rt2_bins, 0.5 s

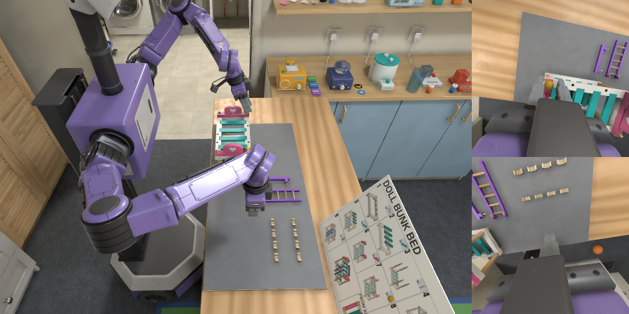R 480 -320 190, 0 0 -100, 0 -100 0, 0. L 480 152 209, 34 0 -94, 0 -100 0, 27. Base. Camera 434 -801 926, 0 69 -72, 100 -1 -1

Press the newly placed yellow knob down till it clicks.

0 128 128 128 128 128 128 255 131 128 129 128 128 128 183 128 128 128
